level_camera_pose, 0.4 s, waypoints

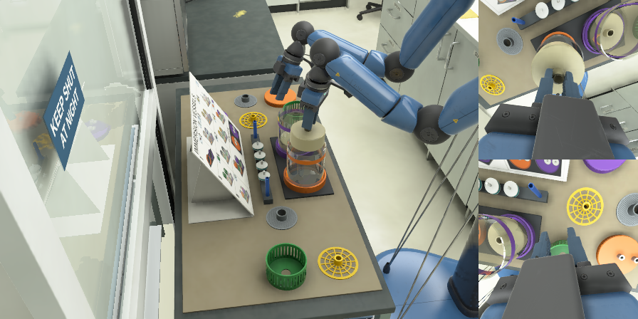R 88 877 1391, -38 91 -16, -42 -2 91, 32. L 160 788 1095, -12 99 6, 47 0 88, 20. Base. Camera 1026, -3 64 77, 100 5 0
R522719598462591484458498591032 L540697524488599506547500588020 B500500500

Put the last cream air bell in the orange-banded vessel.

L539719525490599506548500587000
